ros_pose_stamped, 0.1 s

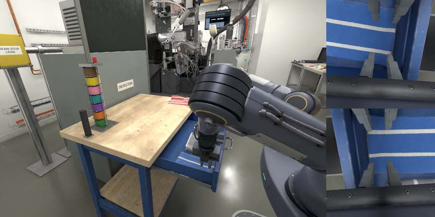R 392 -63 744, 0 24 -97, 100 0 0, 24. L 394 22 744, 0 -25 -97, -100 -1 0, 24. Base. Camera 313 594 1247, 42 -83 -37, -89 -45 -3
right_pose: {position: {x: 0.3915, y: -0.0625, z: 0.7435}, orientation: {x: -0.701, y: -0.703, z: -0.086, w: 0.087}}
right_gripper: {position: 0.0240}
left_pose: {position: {x: 0.3939, y: 0.0216, z: 0.7435}, orientation: {x: 0.704, y: -0.700, z: 0.089, w: 0.086}}
left_gripper: {position: 0.0239}
base: {forward: 0.0000, left: 0.0000, turn_left: 0.000}

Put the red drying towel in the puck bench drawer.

right_pose: {position: {x: 0.3948, y: -0.0625, z: 0.7597}, orientation: {x: -0.700, y: -0.703, z: -0.091, w: 0.085}}
left_pose: {position: {x: 0.3958, y: 0.0211, z: 0.7607}, orientation: {x: 0.703, y: -0.701, z: 0.095, w: 0.079}}
base: {forward: -0.0001, left: 0.0002, turn_left: 0.000}
